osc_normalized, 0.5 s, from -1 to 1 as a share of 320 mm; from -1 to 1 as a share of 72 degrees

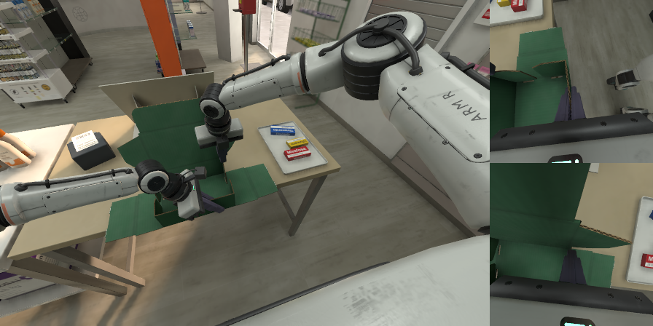R 589 -76 895, 23 -2 -97, 3 -100 3, 0. L 443 -25 819, 2 -50 -87, -100 -3 -1, 3. Base. Head -17 48. Camera 145 -23 1358, 64 -19 -74, -29 -96 0

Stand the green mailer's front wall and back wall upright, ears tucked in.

[-0.103, 0.001, -0.033, -0.027, 0.004, -0.006, 1.00, 0.000, 0.000, 0.000, 0.000, 0.000, 0.000, 1.00, 0.000, 0.000, 0.000, 0.000, 0.000]
